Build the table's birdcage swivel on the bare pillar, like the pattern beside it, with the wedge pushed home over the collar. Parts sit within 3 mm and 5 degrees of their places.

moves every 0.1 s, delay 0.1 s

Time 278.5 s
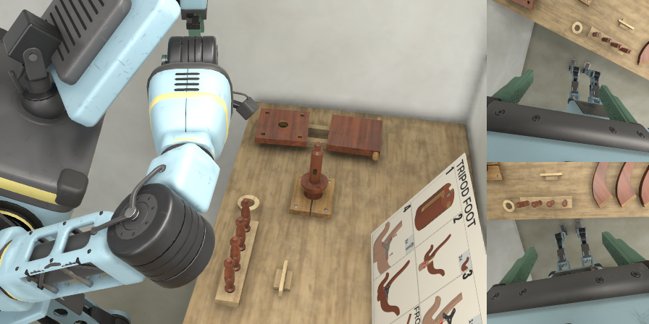C540 R476666442500600500501500400110e471626367 L471647516500600500502500400110e425615574

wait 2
L500502500498499501500
L501505499496497501500
L502508499493494502500
L502510498490492503500e501514511
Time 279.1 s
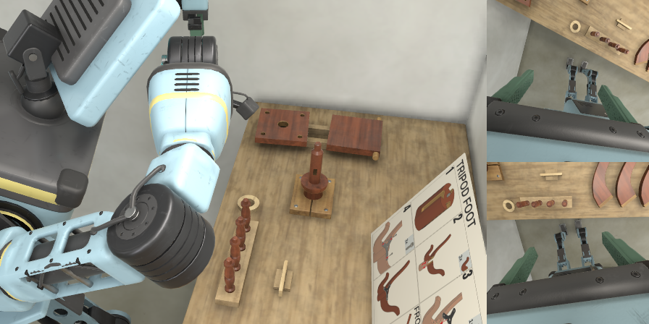C540 R476666442500600500501500400110e471626367 L471648515499600495505495400110e425616574

L502512498488490504500e502519514
L502513497486487506500e500523516
L502514496483485507500e498526517
L503515496481482509500e496530519
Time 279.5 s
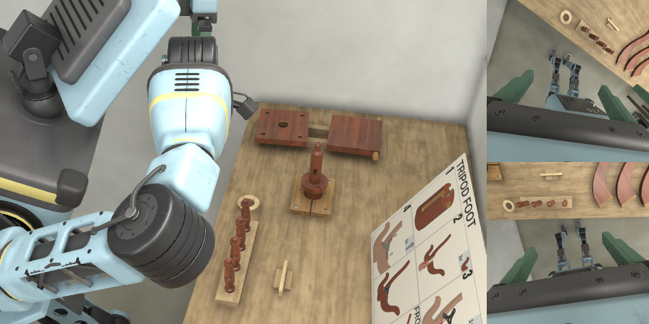C540 R476667442500600500501500400110e471626367 L472653514494597475523477405110e425624580

L503515497480480511500e494532519
L504515497479478513500e491536520
L505513498477475515500e487538519
L505512500476473518500e482540518
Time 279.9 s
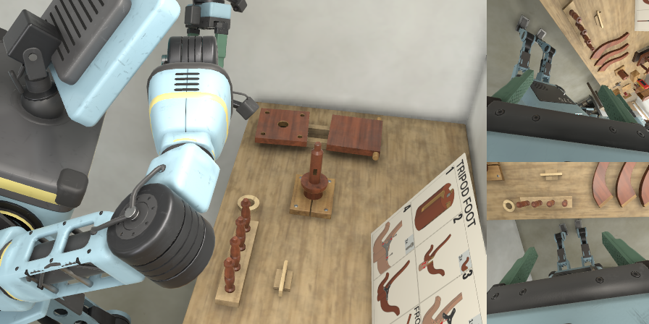C540 R476666442500600501501501400110e471626367 L474660513492583444556458429110e423638588

L506511503475472521500e479542516
L508509506475472523500e475541514
L509508510474471524500
L510509515474470526500
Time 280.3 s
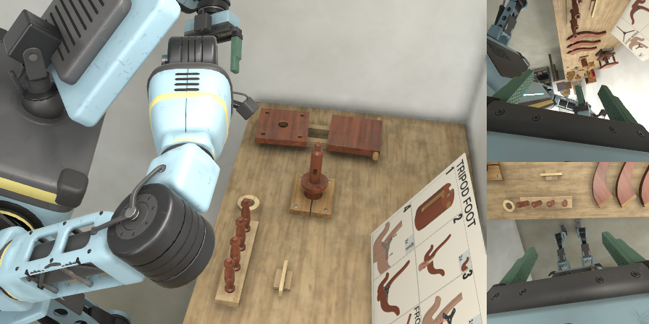C540 R476666442500600500501500400110e471626367 L477664514498558418587461470110e414655595

L510509520474470528500
L511510524473471529500e459534502
L510512529473471529500e457530497
L509514534473472529500e455526494
